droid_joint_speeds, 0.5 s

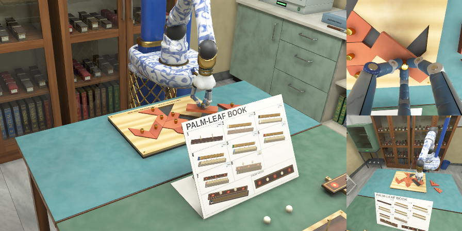R joints 11 33 -7 102 7 49 -81, 492 -126 85, -6 4 -100, 53 85 1, 8, tips 0 -12 146, 11 7 146, -10 6 146. Torso joints 535. Base. Camera 1627 -1029 849, -72 48 -50, 53 85 4

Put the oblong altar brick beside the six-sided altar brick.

[0.11, 0.12, -0.04, -0.05, 0.06, -0.06, 0.04, 0.96, -0.002, 0.000, 0.000, 0.000, 0.000, 0.000, 0.002, 0.002, 0.002, 0.000, 0.000, 0.000, 0.000]
